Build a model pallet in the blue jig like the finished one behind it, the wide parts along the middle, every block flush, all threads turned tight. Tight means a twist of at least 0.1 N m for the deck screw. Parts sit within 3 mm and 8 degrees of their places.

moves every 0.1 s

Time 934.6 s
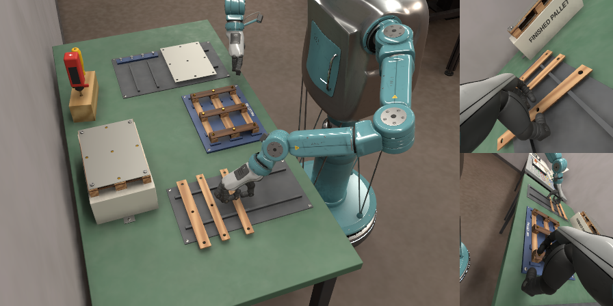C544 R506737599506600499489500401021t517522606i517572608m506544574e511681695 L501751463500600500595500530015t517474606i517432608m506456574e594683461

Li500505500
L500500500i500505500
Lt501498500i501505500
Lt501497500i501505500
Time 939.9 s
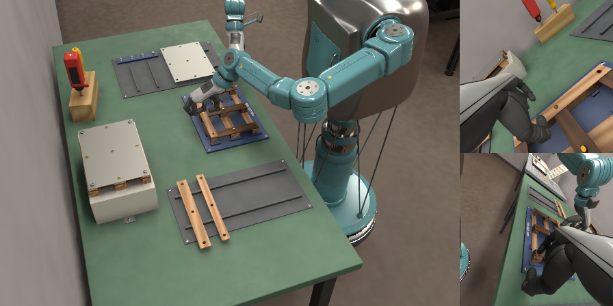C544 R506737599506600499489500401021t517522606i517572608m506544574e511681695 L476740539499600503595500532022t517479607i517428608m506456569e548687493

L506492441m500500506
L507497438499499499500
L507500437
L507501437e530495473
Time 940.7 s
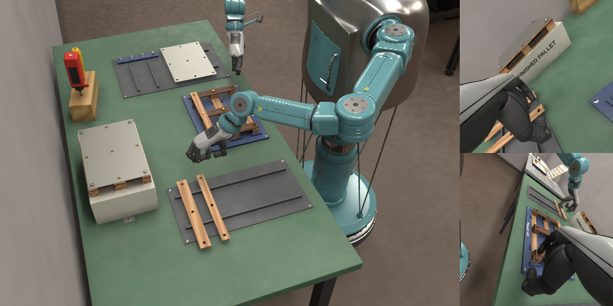C544 R506737599506600499489500401021t517522606i517572608m506544574e512680695 L482739487500600501595500532022t517479606i517428607m506456574e573682469

L507507439
L506508441
L505510449
L504514458499500500500
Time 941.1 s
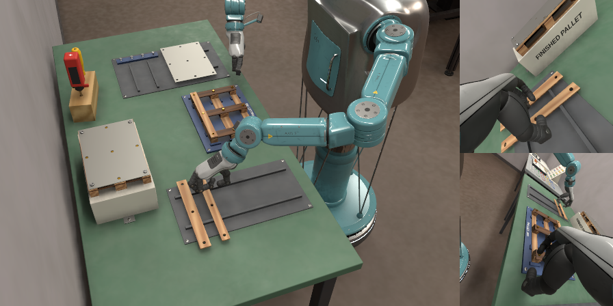C544 R506737599506600499489500401021t517522606i517572608m506544574e512681695 L484743463500600501594499533022t517479606i517428607m506456574e579682466

L503517473
L502518486
L500512495
hold
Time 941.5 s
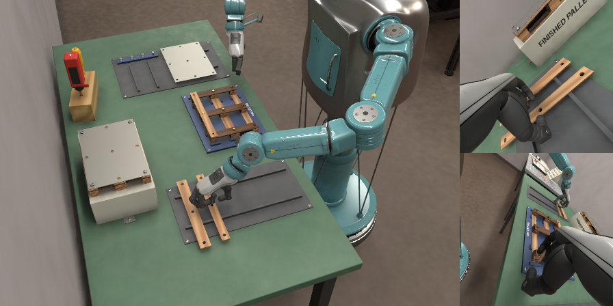C544 R506737599506600499489500401021t517522606i517572608m506544574e512681695 L485749457500600500594499533022t517479606i517428607m506456574e579685466

hold
L500500501
R500500501 Lt500497500i500503500
R498497505 L500505500t500495500i500505500e499498500
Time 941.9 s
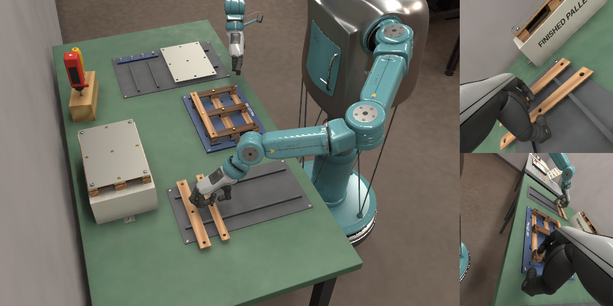C544 R506737599506600499489500401021t517522606i517572608m506544574e512680695 L485749458500600500594500533020t517477606i517430607m506456574e579685466

R497495510 L500509500
R495495515 Lt500497500i500505500
R493497518 L500502500t500498500i500505500
R493499519 Lt500498500i500505500
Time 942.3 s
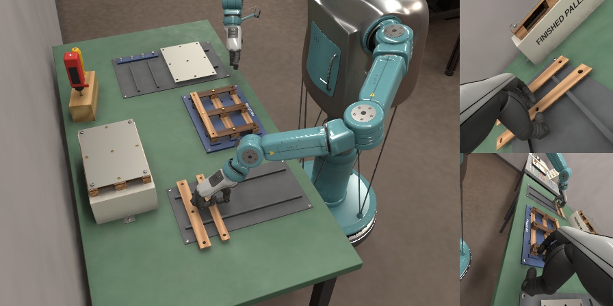C544 R503735606506600499489500401021t517522606i517572608m506544574e515679699 L485752458500600500594500533012t517473606i518436608m506456574e578685467

R494501517 Lt501498500i501505500
R495502515 Lt501497500i501505500
R496503512 Lt500496500i500505500
R497504509 Lt500500499i500501499
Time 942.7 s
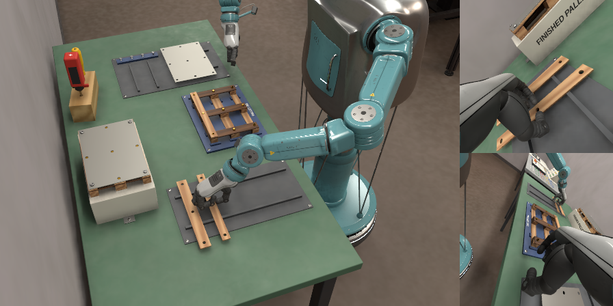C544 R501736612506600499489500401021t517522606i517572608m506544574e520678704 L485751458500600500594500533009t518472607i518439609m506456574e578685467

R498504505 Lt500497498i501503498m500500498
R499503503 L500498500t500496497i501504497m500500497
L501493502t500496498m500500497
L502485510t500496498i501506497m500500497
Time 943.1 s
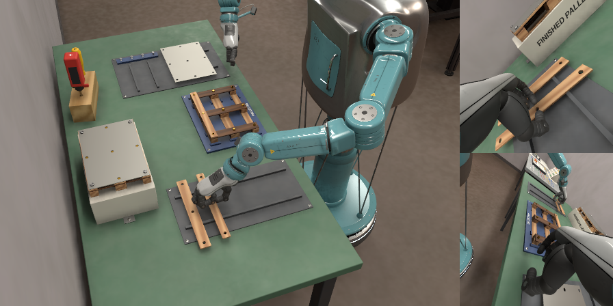C544 R501737613506600499489500401021t517522606i517572608m506544574e521678705 L485750458500600500594500533009t518470607i518438608m506456571e579685466

L505480521m500500497
L508480537m500500497
L511484550
L512488558501500500500m500500497
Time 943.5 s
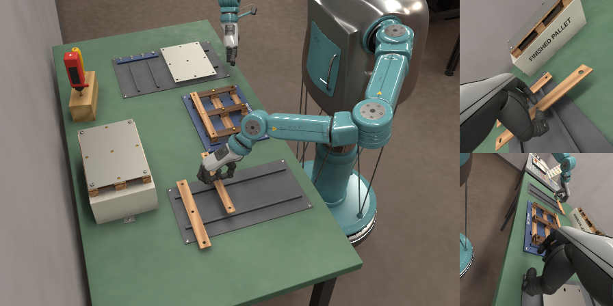C544 R501737613506600499489500401021t517522606i517572608m506544574e521678705 L489742475500600500594500533009t518470607i518438608m506456568e582682465

L513491561e497498501
L514493562501501500500e492499503
L514494562501501500500m500500497e487501506
L514496562e482503509
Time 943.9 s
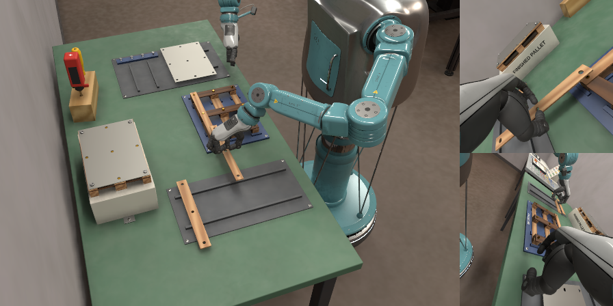C544 R501737613506600499489500401021t517522606i517572608m506544574e521678705 L495739502499600501595500532009t518470607i518438608m506456564e579682466

L513496562501500500500e477504512
L513496562501500500500e472505516
L513496562e469507520
L513497562501501500500e467507524
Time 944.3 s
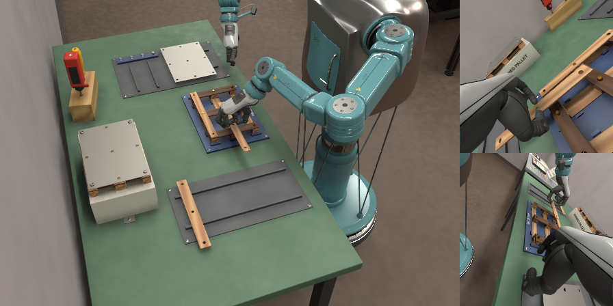C544 R501737613506600499489500401021t517522606i517572608m506544574e521678705 L501737528499600502595501532009t518470607i518438608m506456563e568684472

L514498561e465507529
L513500559501500500500e465508533
L512502556e467508537
L511506548
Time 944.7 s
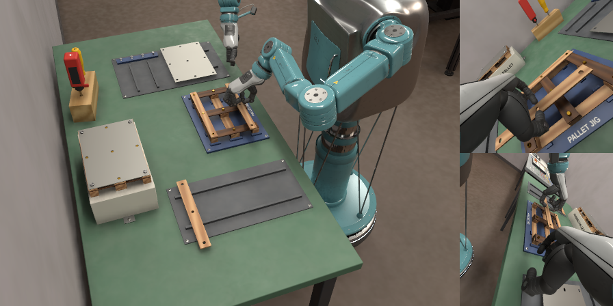C544 R501737613506600499489500401021t517522606i517572608m506544574e521679705 L506737552498600503595501532009t518470607i518438608m506456563e553688486

L509510538501501499500
L505515524
L502515511
L501510504
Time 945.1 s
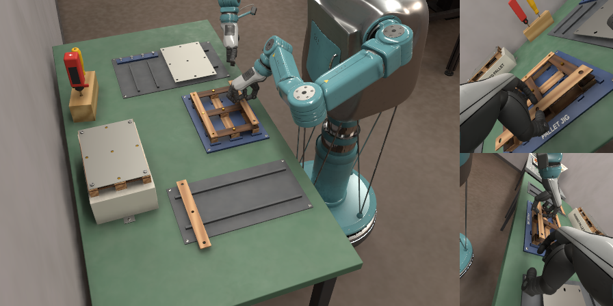C544 R501737613506600499489500401021t517522606i517572608m506544574e521678705 L508743561499600504595499532009t518470607i518438608m506456563e548693495

L500503501500500501500
hold
hold
L500502499499499499500
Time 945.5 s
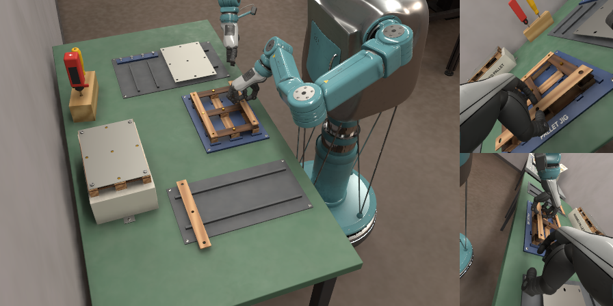C544 R501737613506600499489500401021t517522606i517572608m506544574e521678705 L508743561499600504595500532009t518470607i518438608m506456563e548693496

L500503500
L500504500
L500504500
L500504500
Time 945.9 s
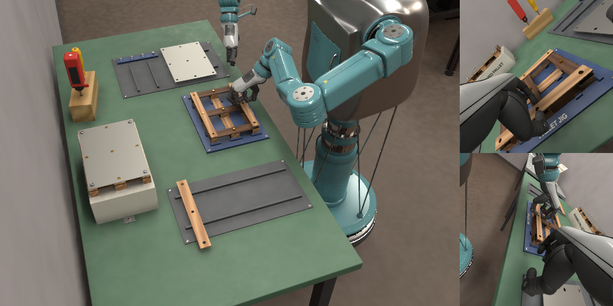C544 R501737613506600499489500401021t517522606i517572608m506544574e521678705 L508745561500600503595500533009t518470607i518438608m506456563e548694496

L500504500
hold
hold
hold
L500501500
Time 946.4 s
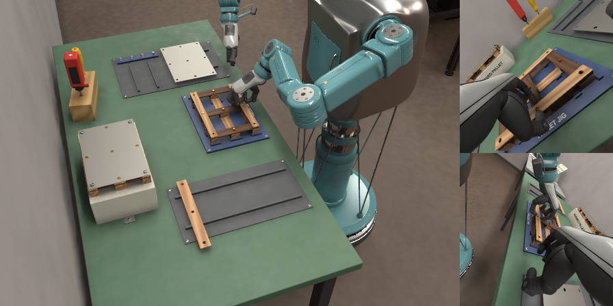C544 R501737613506600499489500401021t517522606i517572608m506544574e521678705 L508746561499600503595500533009t518470607i518438608m506456563e548695496

L500503500
hold
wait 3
L500501500t499498499i500503499m500499500
Lt501500500i500501500m500501500
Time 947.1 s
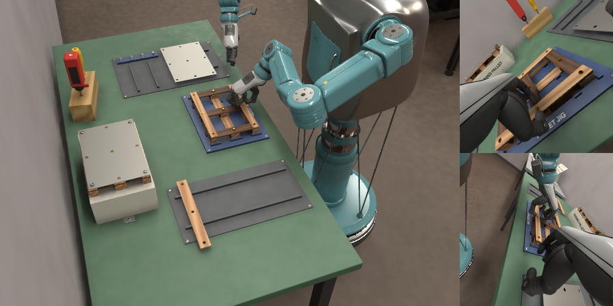C544 R501737613506600499489500401021t517522606i517572608m506544574e521678705 L508747561499600503595500533009t518470607i518438608m506456563e549695496

Lt500501500i500499500m500501500
Lt500502500i500498500m500501500
L500500500t500503500i500497500m500499500
L500497499t500504500i500496500
L498487494t499508501i499491500m500500505
